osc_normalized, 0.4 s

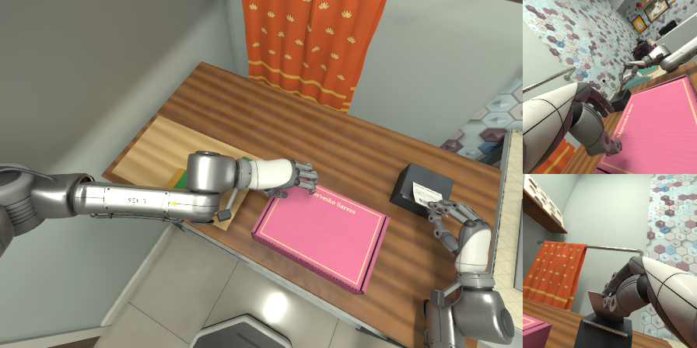R 738 -219 135, 66 59 -47, 59 -2 81, 0, tips 17 44 134, 25 56 135, 6 56 135, -12 56 131. L 620 90 153, 26 -39 -88, -50 73 -47, 54, tips 13 -16 134, 25 -85 135, 6 -86 135, -11 -86 131. Base. Camera 385 37 729, 37 24 -90, 47 -88 -4

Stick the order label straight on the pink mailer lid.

[-0.247, 0.113, 0.327, 0.000, -0.141, 0.015, 1.00, 0.000, 0.000, 0.000, 0.000, 0.000, 0.000, 0.000, 0.000, 0.000, 0.000, -0.008, 0.001, 0.000, -0.002, 0.000, 0.000, 0.000, 0.000, -0.04, 0.000, 0.000, 0.000, 0.000, 0.000, 0.000, 0.000, 0.000, 0.000, 0.000, 0.000, 0.000, 0.000, 0.000, 0.000]
